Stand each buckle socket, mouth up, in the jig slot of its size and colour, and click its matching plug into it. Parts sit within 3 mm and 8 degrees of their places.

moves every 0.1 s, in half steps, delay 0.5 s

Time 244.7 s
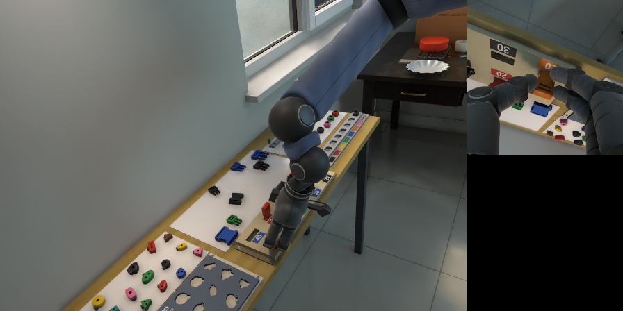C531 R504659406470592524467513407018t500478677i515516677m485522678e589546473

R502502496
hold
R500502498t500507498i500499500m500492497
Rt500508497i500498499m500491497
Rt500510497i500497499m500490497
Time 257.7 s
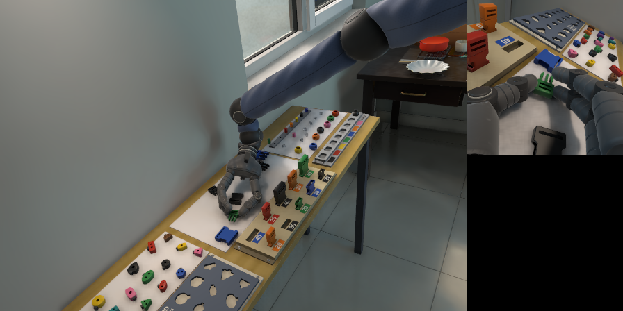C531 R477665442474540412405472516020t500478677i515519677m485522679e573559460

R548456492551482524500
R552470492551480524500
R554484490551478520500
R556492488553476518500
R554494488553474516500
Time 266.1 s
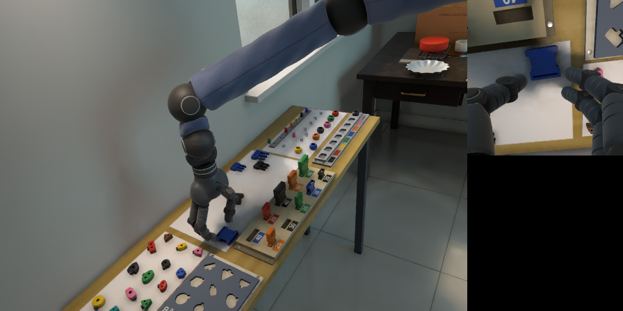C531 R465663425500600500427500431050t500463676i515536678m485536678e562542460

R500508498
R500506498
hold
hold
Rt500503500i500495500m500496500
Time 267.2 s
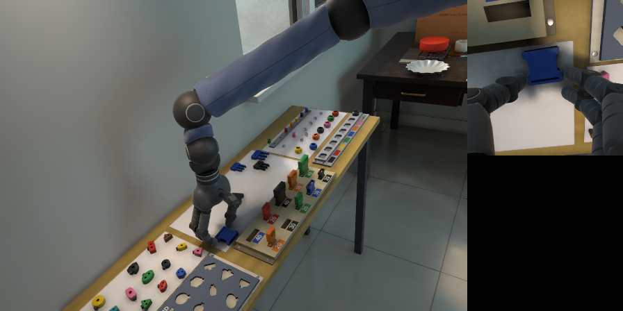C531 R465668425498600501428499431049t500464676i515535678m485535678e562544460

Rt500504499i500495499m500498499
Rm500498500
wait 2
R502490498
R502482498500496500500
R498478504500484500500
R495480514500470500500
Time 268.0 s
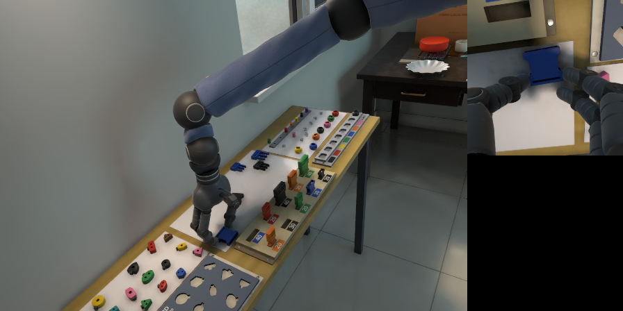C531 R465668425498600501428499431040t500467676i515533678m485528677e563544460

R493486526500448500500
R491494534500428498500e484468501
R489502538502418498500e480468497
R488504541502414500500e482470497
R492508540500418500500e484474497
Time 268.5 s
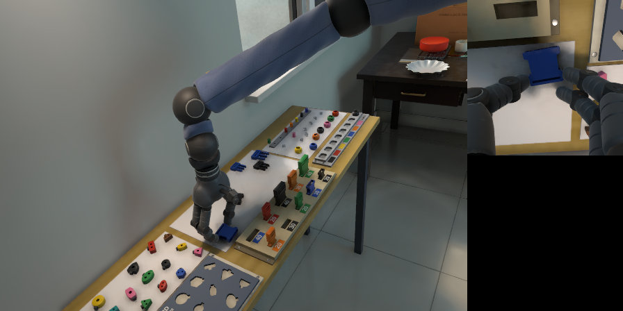C531 R465665426498600500433499425040t500467676i515533678m485527677e563543461

R491506538500426502500
R495506526500444502500
R497502516502464500500
R498500506502482500500
hold
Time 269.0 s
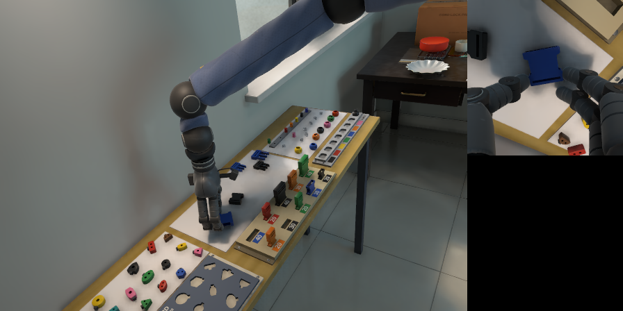C531 R462666436499600499498499400040t500467676i515533678m485527677e560535461

hold
hold
Rt500503500
R500496496t500501500i500498500
R500494496t500499500i500501500m500501500
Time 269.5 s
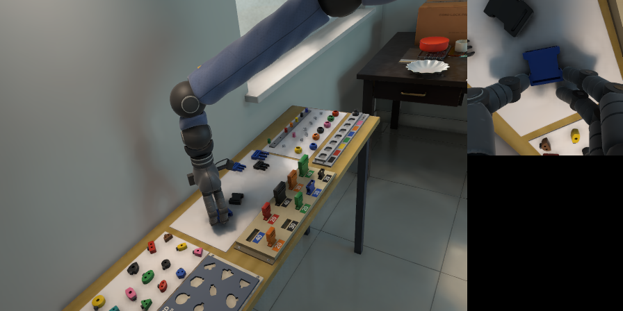C531 R461667442499600499535499406040t500467676i515533678m485527677e557531461

R502492498500502502500t500498500i500502500m500502500
R504484500496512504500t500497500i500503500m500504500
R506474500492528508500t500496500i500504500m500505500
R510462504485552515500m500508501
R514452505475574519500t500499500i500500499m500504501
R516446509465586519500m500502500e618530550
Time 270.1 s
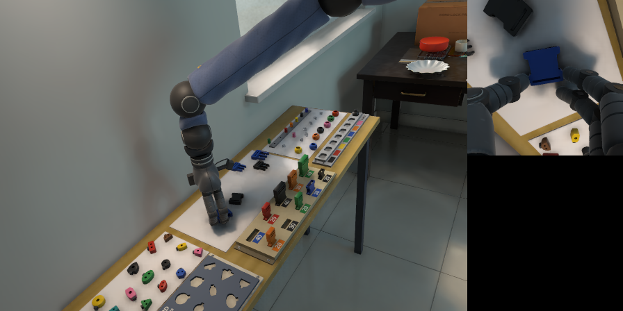C531 R461667442498600499535499406042t500466676i515534679m485528677e557531461

R516450507459590518500e624538541
R514466507452592514500e621550529
R514482505448590512500m500501500e615562518
R514494505442586508500e612566508
R516504507436582506500e606570498
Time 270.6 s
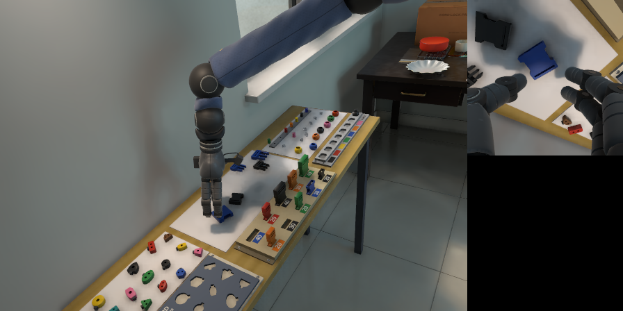C531 R463658443484598488490487401051t500463677i515537678m485535678e573533470

R516516507434578503500
R514524505432574499500
R514532503428568497500
R514536505424564495500
R514538503422558493500
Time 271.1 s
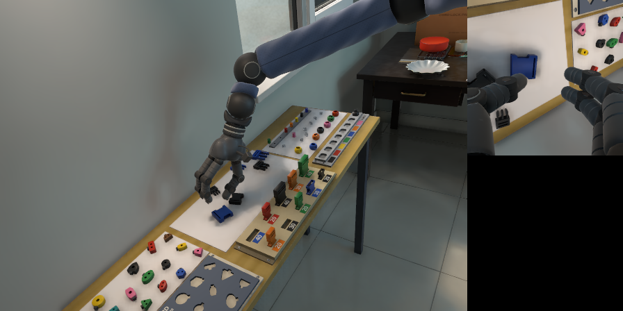C531 R466652444457585469427448455050t500463677i515536678m485535678e604545477

R514538503424552491500e540578458
R510530504440540492500e527560465
R506520502460524496500
R504510498478512499500
hold
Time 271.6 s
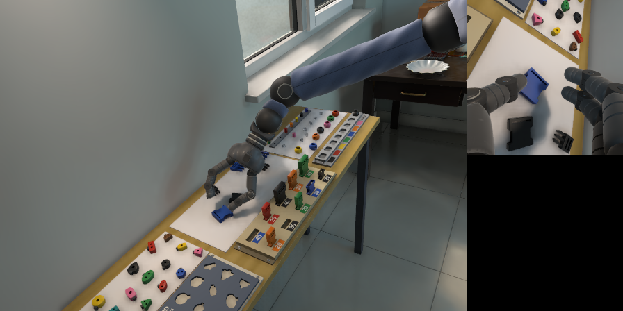C531 R469659446436562455423453544050t500463677i515536678m485535678e626565472

hold
hold
R500504496
R502512496502502502500
R502512496
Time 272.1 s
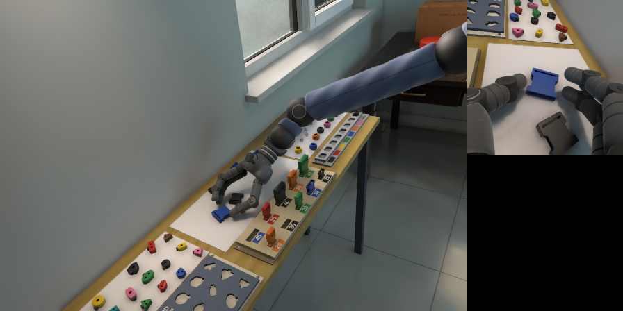C531 R471665447427547450437483576050t500463677i515536678m485535678e633579464

R502506498
hold
hold
Rt500504500i500496500m500496500
Rt500505500
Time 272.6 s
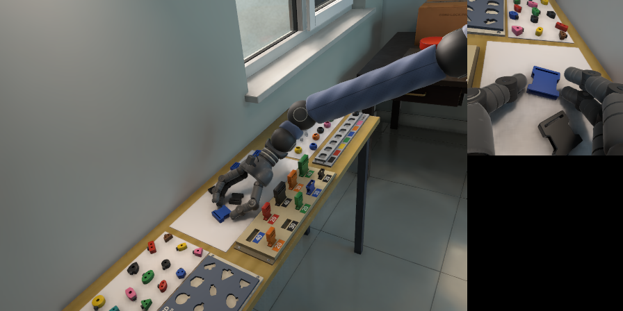C531 R471667447426546451438482576050t500463677i515536678m485535678e633580464

Rt500505500i500496500m500496500
Rt500500501i500496500m500501500
Rt500499500i500496500
Ri500496501
Rt500504499i500501500m500497500
Rt500505499i500500499
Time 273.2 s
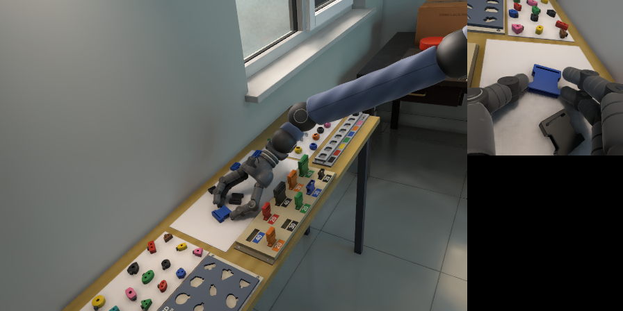C531 R471667447426546451438482576044t500466677i515532678m485533678e633581463

Ri500500499m500496499
hold
Rm500495499
hold
hold
R500486496
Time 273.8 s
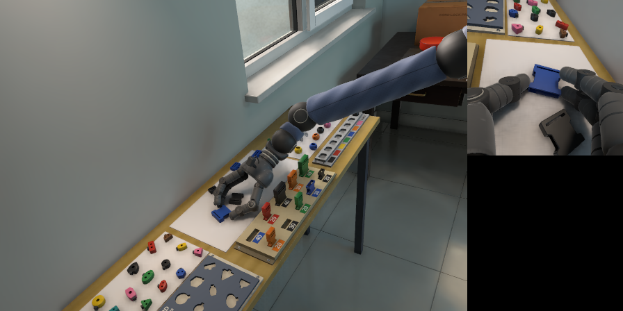C531 R471667447426546451438482576041t500468676i515529678m485534678e633581463

R502474494504500500500
R506458490518494501500
R511446480534488505500
R517438467556478508500
R524440457574470507500
R526452453582462505500e509434536
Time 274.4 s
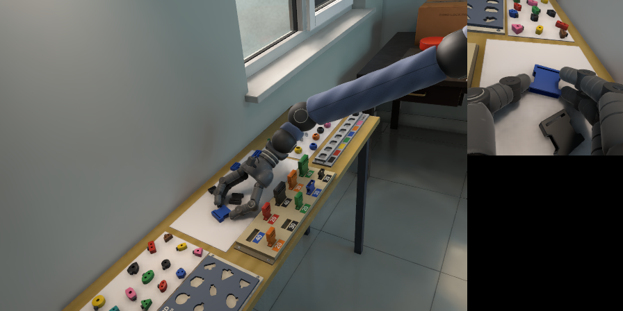C531 R471667447426546451438481576040t500468676i515529677m485534678e633580463

R526468451584458503500e493444530
R526482453584454499500
R528492453582450495500
R526494451580448489500
R526498449577446485500
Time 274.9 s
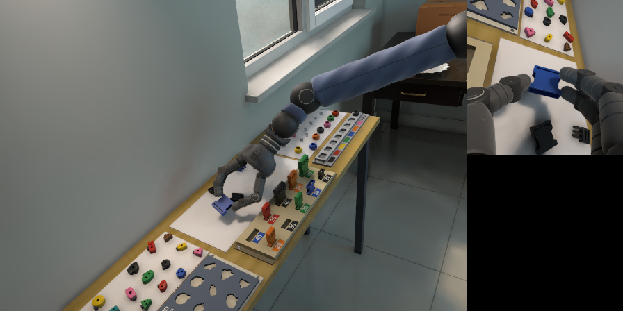C531 R475654441430560462430451552040t500468676i515529677m485534678e640569470

R526502449575444481500e422484503
R526506449573444475500e406486500
R524508451569446471500e390492492
R522510453561450470500e383498484
R515508465545464476500e403500482
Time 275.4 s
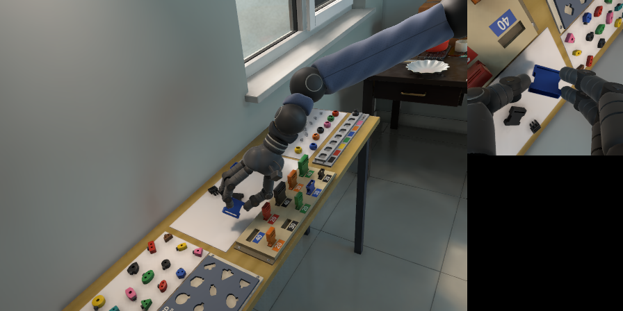C531 R483650429441580490424441472040t500468676i515529677m485534678e634558476

R509506478527478483500
R506508488514490489500
R502510494
R500510496
R500508498
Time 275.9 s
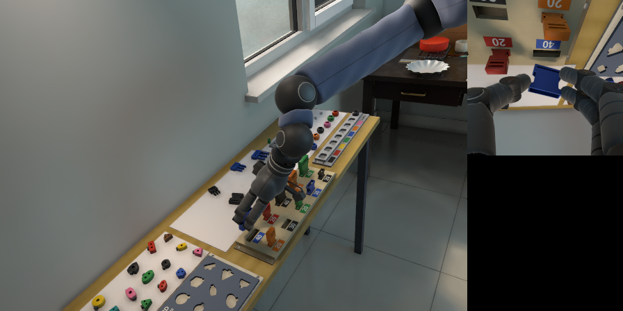C531 R491652418456588519450494414040t500468676i515529677m485534678e610556475

hold
R500498496
hold
hold
R502498498
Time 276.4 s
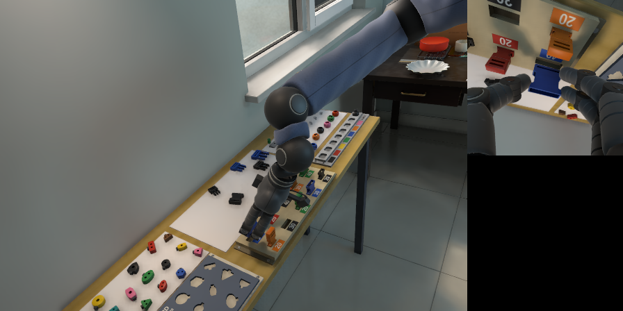C531 R492655415460588526459509409040t500468676i515529677m485534678e601557472

R502502498
R502506498500502502500
R502508496
R502506496
R500504498
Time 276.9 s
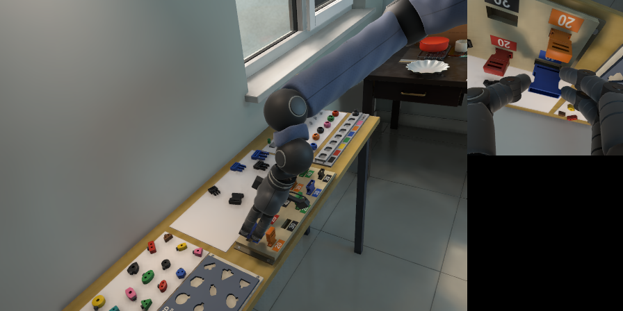C531 R492656415460588526459509409040t500468676i515529677m485534678e601557472

R500506498
R502506496
R502508496
R500508498
R500506498
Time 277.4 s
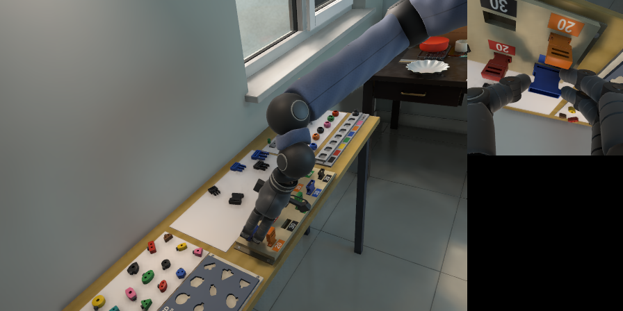C531 R492658415460588527458509410040t500468676i515529677m485534678e602558472

R502502496
hold
hold
Rm500496499
R500494496t500501500m500498500
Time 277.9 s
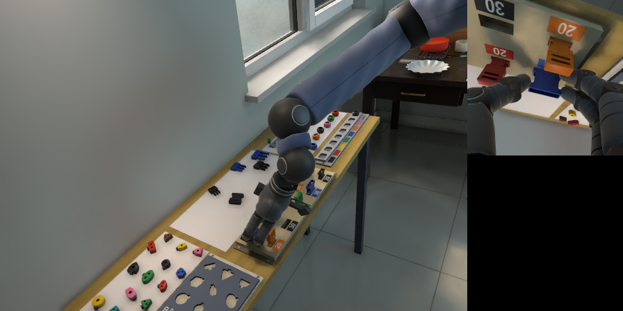C531 R492661416460588527458509410040t500468676i515529677m485534678e603559471

Rt500499500m500501500
R500492498t500498500i500502500m500502500
R500486498t500497500i500504500m500503500
R500474498
R500462500t500498500i500503500m500501500
R502454508t500498500i500503501m500499500
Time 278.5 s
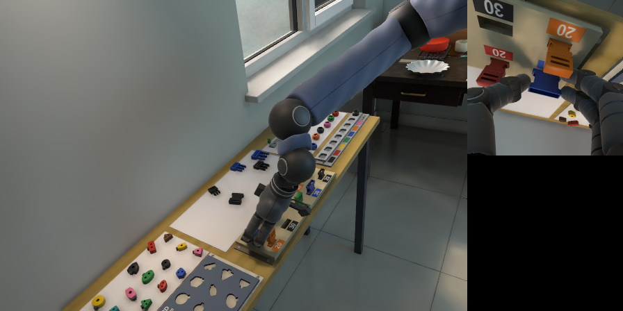C531 R492661415460588527458508409041t500468677i515529677m485534678e603560471

R501454532498502498500
R502458560494506494500e525456525
R503474590492508492500i500501500e541454528
R502486612490510492500
R505494622488510490500
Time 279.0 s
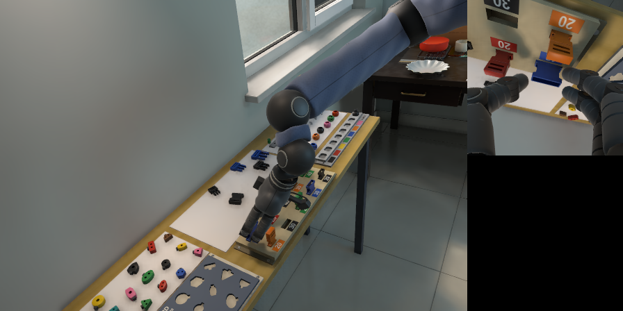C531 R492655416460588526458508409048t500465677i515533677m485537678e602558472

R505494624488510490500
R505500622488510490500
R505506622490510490500e518476511
R505512620490512490500
R505518622490512490500
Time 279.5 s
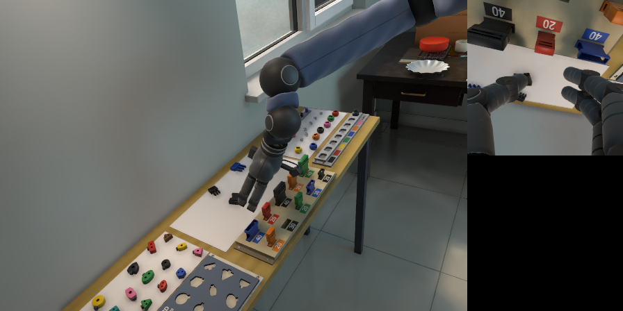C531 R493648438466591522453504412049t500463677i515535678m485536678e610548478

R505524622492510490500
R505526622492510490500
R505528622492512490500
R503528620492512490500
R502526614494512490500e431502485
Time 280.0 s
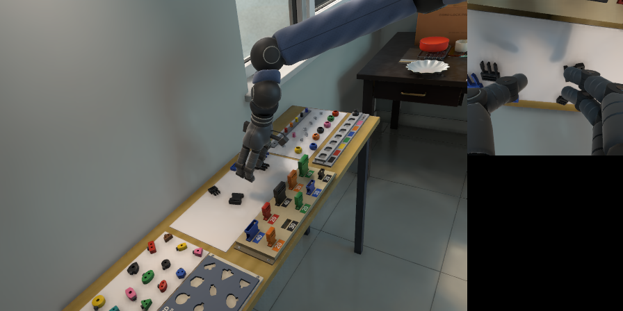C531 R493651472477596514445499417049t500463677i515535678m485536678e616542481

R504522604496510492500e423496485
R503514576498508494500e435502482
R504506546500504496500e447506486
R501500518
hold
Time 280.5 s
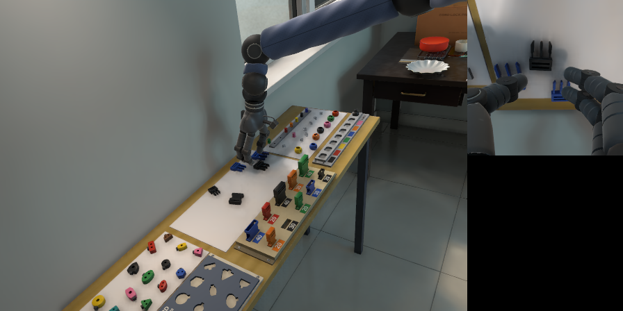C531 R494660506488599506437497423049t500463677i515535678m485536678e608542480

R500496496502500500500
hold
R500498496
R500506496500502498500
R500514496
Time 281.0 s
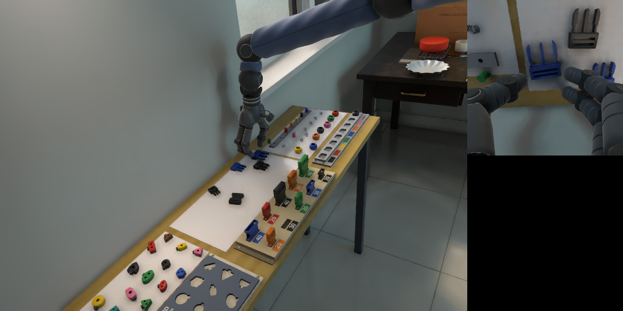C531 R495663522492600504433497426049t500463677i515535678m485536678e596541477

R500516496
R502512498
R502506496
R502502496
hold
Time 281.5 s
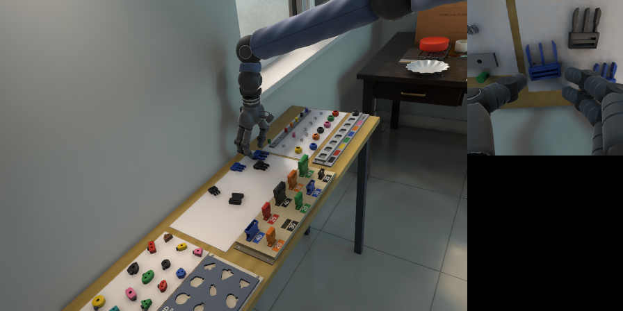C531 R494665522493600504432498426049t500463677i515535678m485536678e595541476

Rt500504500i500496500m500496500
Rt500505500i500495500m500495500
Rt500505500m500495500
Rt500500499i500500501m500495500
Rt500502500i500498500m500499500
Rt500504499i500497499m500499499
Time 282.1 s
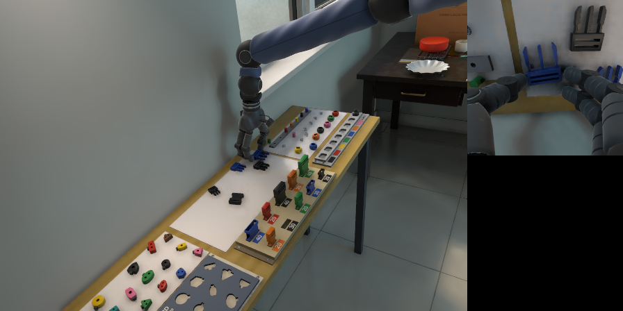C531 R494668522493600504432498426049t500463677i515535678m485536678e594543475

hold
Rt500504499i500495499m500498499
Rm500499500
hold
hold
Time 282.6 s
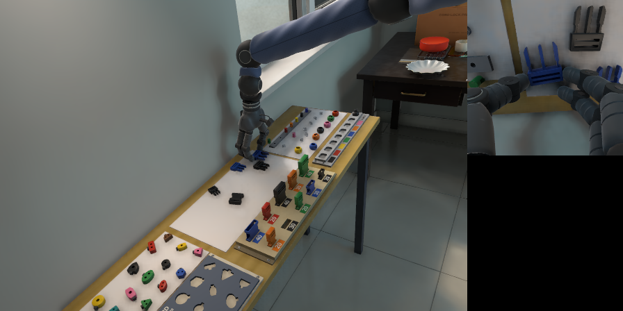C531 R494668522493600504432498426042t500466676i515533678m485529678e593543475

R502488498
R500476496500504500500
R493456486498518500500
R489444472498536498500
R484440461498556498500
R480444451496572498500
R478456447496580496500
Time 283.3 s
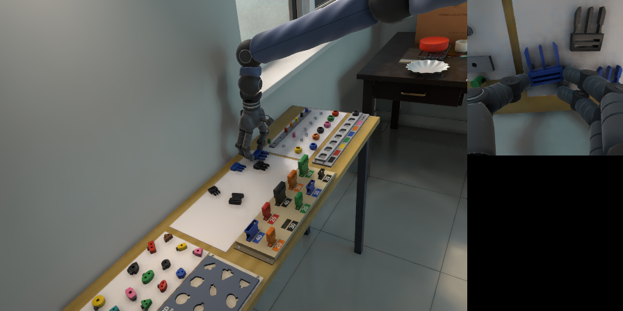C531 R495667522493600504432498427040t500468676i515533678m485528677e594543475

R478468445498582496500
R478482445498582496500
R478500447500584498500
R478516445500586498500
R478530443502586498500
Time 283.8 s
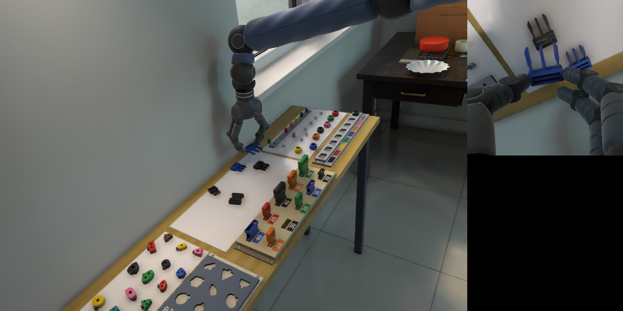C531 R491653513496600504406497467040t500468676i515533678m485528677e595541477

R478542441502586498500
R478548441504588498500
R480552443506586498500
R482542455504566500500e459528470
R489528470502542500500e471502485
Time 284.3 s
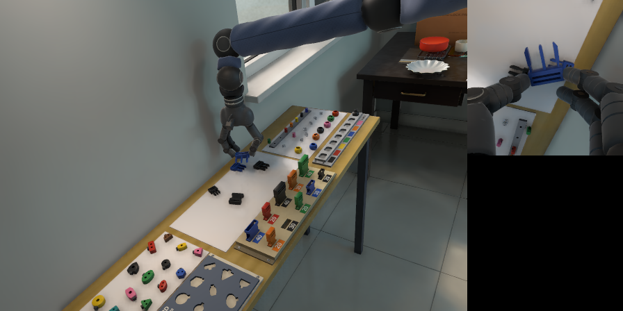C531 R485653499501600505410499544040t500468676i515533678m485528677e588547472

R495510486502522500500e482492495
hold
hold
hold
Rt500503500i500496499
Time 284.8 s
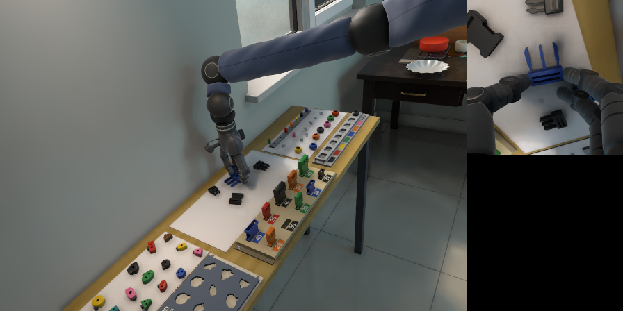C531 R480666485507600505461498592040t500468676i515533678m485528677e579557463

Rt500501500i500498500e492492498
R500494498t500499500i500501500e492482502
R500490498t500498500i500502500m500502500e494484502
R502484498498498504500t500497500i500503500m500504500e508486510
R504480498492496510500t500496500i500504500m500505500e529486519
R504476500487490523500t500496500i500503500m500507500e559484534
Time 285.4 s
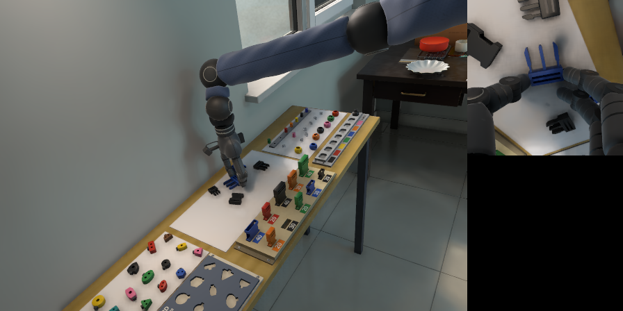C531 R479667484507600505467497594040t500468676i515533678m485528677e577556463

R504476500481484531500t500499500i500499500m500504501e583494535
R506484502477482537500e595508530
R504494500476480541500e597522520
R502498500478480543500
R502498502480482545500
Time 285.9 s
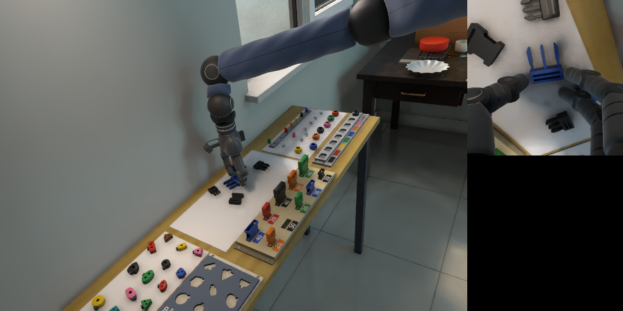C531 R479665484504600503465498594047t500465677i515537678m485531677e580552467

R502500502480482547500
R504502500480482547500
R504504500482484547500
R504506502484486547500
R504508500486488547500
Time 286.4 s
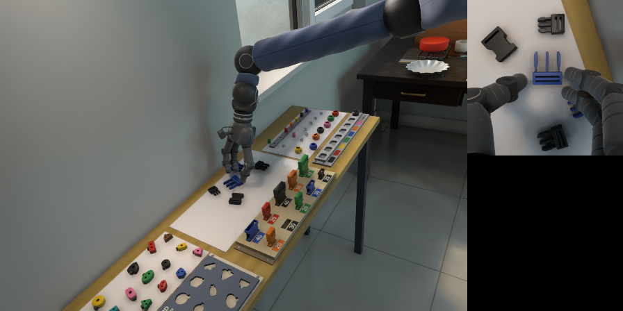C531 R479662484473595482450502586050t500463677i515536678m485536678e604554474

R502506500488490545500
R502504500491494532500
R502504498495496520500
R500500498498498512500
hold
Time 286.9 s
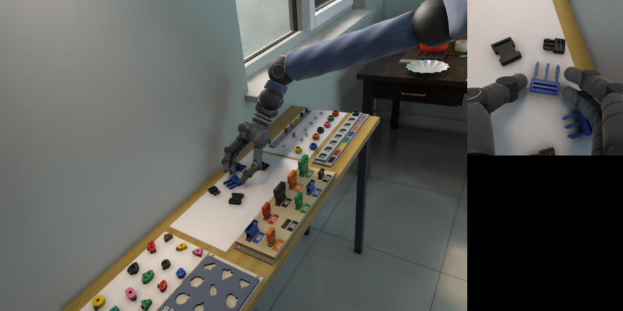C531 R479663484443572461437493578050t500463677i515536678m485535678e622562473

hold
hold
R502506496500502500500
R502514494500504498500
R502514494
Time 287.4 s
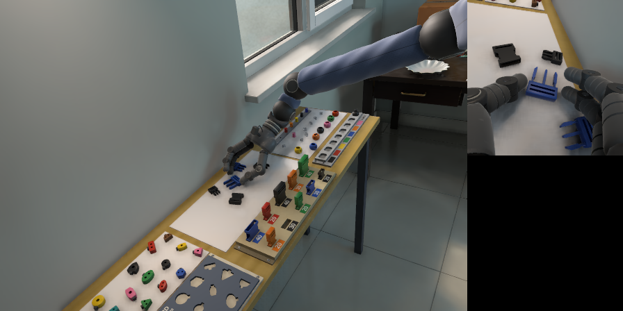C531 R479664485430553452436482574050t500463677i515536678m485535678e625569470

R502506498500502500500
R502502498
R502500498500500500500t500499500
hold
Rt500504500i500496500m500495500
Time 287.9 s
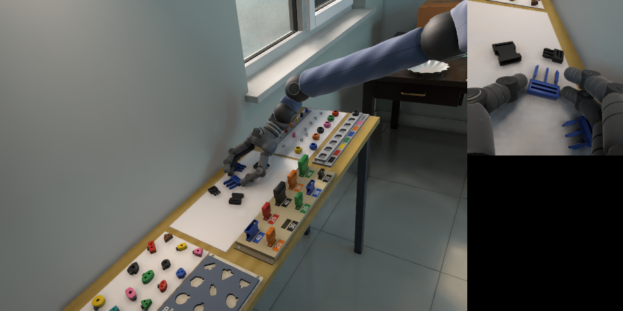C531 R479666484430553453437483575050t500463677i515536678m485535678e626570469

Rt500505500i500495500m500494500
Ri500495500m500494500
Rt500499500i500495500m500499500
Rt500502499i500499499m500497499
Rt500505499i500498499m500495499
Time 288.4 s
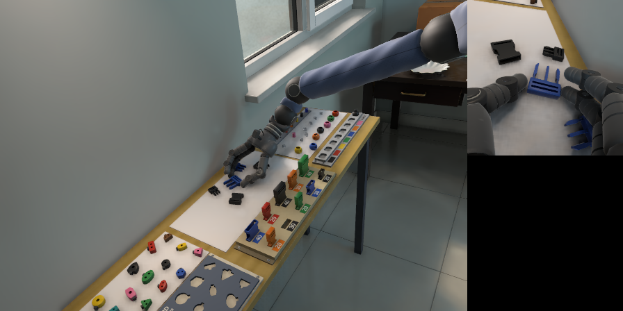C531 R479667484429553453437483576050t500463676i515536678m485535678e625571469

Rt500506499
Rm500495499
Ri500499500m500494499
hold
Ri500499500
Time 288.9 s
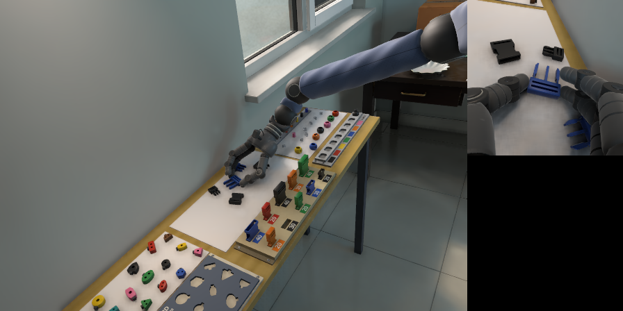C531 R479667484429553453437483576042t500466676i515529678m485532679e625571469

R502498496
R502488496
R502476492504498500500e506486508
R505456478518494503500e531476517
R508438458534486507500e553470518
R511428434554476508500e567474513
R513430413572468509500e563468516
R514434403580460509500
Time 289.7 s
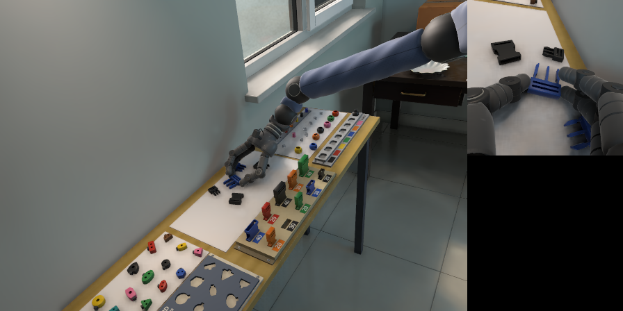C531 R479666484429553453437483576040t500468676i515528677m485533679e626571469

R514440401582454505500
R514462399582452501500
R514480399580450497500
R516492399578448491500
R516494399578446487500
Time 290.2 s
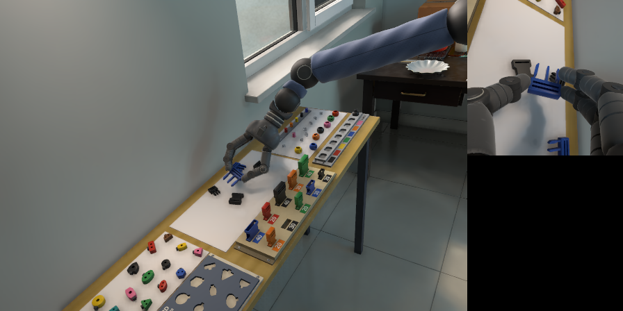C531 R482651469433567468427448544040t500468676i515528677m485533679e641563474

R514496399575446483500e424500501
R514496399573446477500e400504498
R514498401569448473500e375508489
R512498407563452472500e361510481
R507498432547464476500e369494481
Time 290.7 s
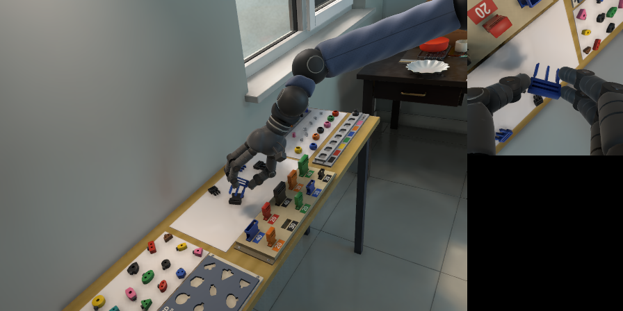C531 R487644443442582496425445463040t500468676i515528677m485533679e641555477

R502498458529478483500e403490486
R501504482514492489500e450496492
R502510494
R502510498
R502508496
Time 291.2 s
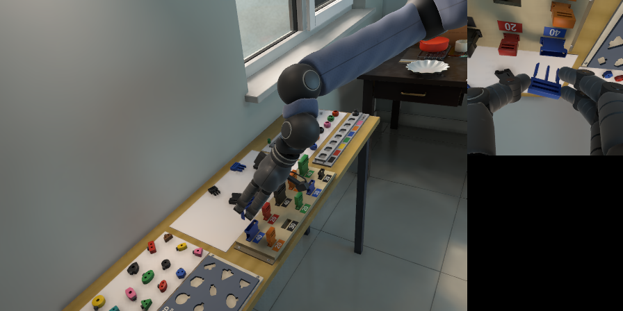C531 R491643418453585525452499412040t500468676i515527677m485533679e614556475

hold
hold
hold
hold
R500498498t500505499i500499500m500492498
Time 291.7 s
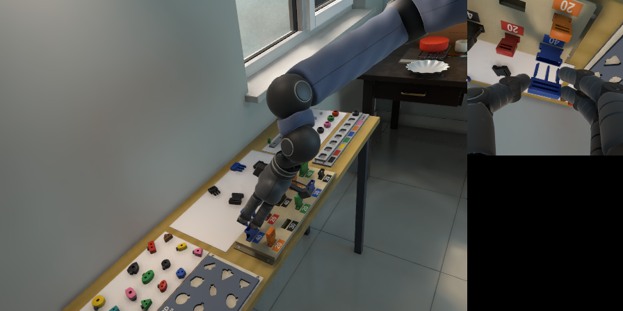C531 R492645415456585530458510410040t500468676i515527677m485533679e601556472

R500502500t500510498i500495499m500489497
R502506500t500513496i500493498m500486496
R502506498t500511497i500495499m500487497
R502506496t500507498i500499500m500488497
R502506496t500504500i500503501m500489498
R500506498502500500500
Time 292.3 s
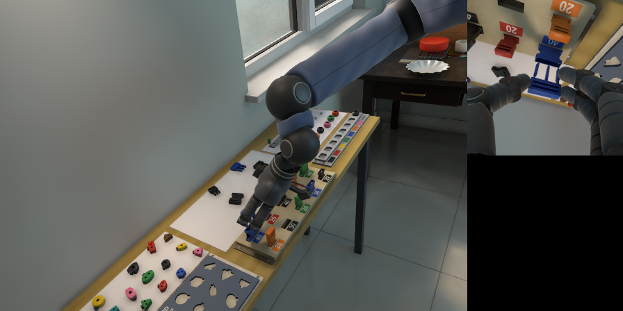C531 R492646415456585530458510410039t500468676i515527677m485533679e601556472

R500506498t500505499m500490498
R500508496
R502508496
R502508496
R500508496
